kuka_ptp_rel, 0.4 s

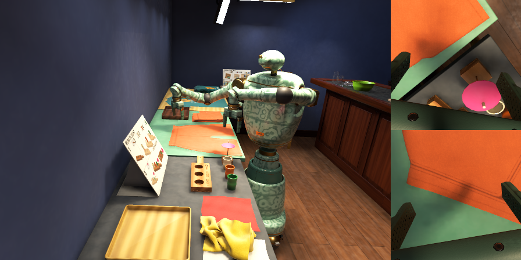R joints 10 59 25 89 161 165 104, 340 -600 125, -11 3 -99, 22 98 0, 110. L joints 107 0 -99 94 128 -97 110, 400 -71 183, 0 0 -100, 20 98 0, 110. Torso joints 308. Base. Camera 1672 769 691, -70 -63 -33, -68 74 4

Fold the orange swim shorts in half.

R: PTP_REL {A1 4.91, A2 -4.36, A3 -3.07, A4 3.37, A5 -4.64, A6 0.11, A7 6.56}
R: GRIP(96.0)
L: PTP_REL {A1 -1.84, A2 1.26, A3 -0.07, A4 3.17, A5 -3.60, A6 0.74, A7 -2.95}
L: GRIP(96.0)
